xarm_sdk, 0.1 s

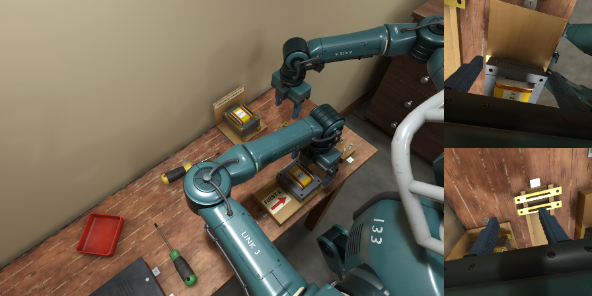R 516 -175 95, 0 0 -100, -100 1 0, 62. L 331 -83 73, -1 0 -100, -100 1 1, 104. Base. Camera 143 298 787, 47 -28 -84, -61 -78 -9
right.set_servo_cartesian([516.3, -175.3, 95.1, -179.9, 0.1, -90.5])
right.set_gripper_position(481)
left.set_servo_cartesian([331.5, -82.5, 73.0, 179.6, -0.1, -90.3])
left.set_gripper_position(804)
base.move(0.0, 0.0, 0.0)

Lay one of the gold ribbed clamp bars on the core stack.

right.set_servo_cartesian([515.6, -174.6, 95.6, -179.9, 0.1, -90.5])
left.set_servo_cartesian([331.8, -81.5, 75.0, 179.6, -0.1, -90.3])
left.set_gripper_position(850)
base.move(-0.2, -0.1, 0.0)
